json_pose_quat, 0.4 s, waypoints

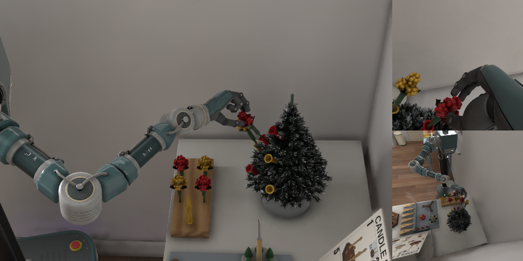R 728 -134 306, 77 -8 -63, 42 81 41, 26, tips 14 27 124, 24 69 125, 6 67 125, -10 43 56, -22 41 52. Camera 466 -1380 1530, 7 70 -71, 98 -17 -6
{"arm": {"position": [0.728, -0.134, 0.306], "rotation": [0.417, 0.291, 0.856, 0.096], "gripper": 0.026, "thumb": [0.014, 0.027, 0.124], "index": [0.024, 0.069, 0.125], "middle": [0.006, 0.067, 0.125], "ring": [-0.010, 0.043, 0.056], "little": [-0.022, 0.041, 0.052]}}

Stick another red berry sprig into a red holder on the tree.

{"arm": {"position": [0.702, -0.128, 0.326], "rotation": [0.414, 0.297, 0.855, 0.098], "gripper": 0.040, "thumb": [0.015, 0.019, 0.124], "index": [0.024, 0.074, 0.125], "middle": [0.006, 0.074, 0.125], "ring": [-0.010, 0.039, 0.064], "little": [-0.021, 0.040, 0.058]}}
